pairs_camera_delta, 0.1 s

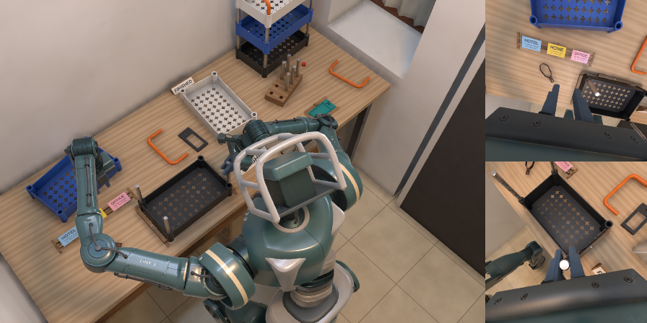R -57 26 1690, -49 56 66, -23 -82 52, 13. L -437 78 1568, -1 55 84, 73 -57 37, 27. Base. Camera 2317, 1 -55 -84

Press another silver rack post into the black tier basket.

R: position x=+0 y=+6 z=+7 grip=-13 | base forward=+0 left=+0 turn_left=+0.0
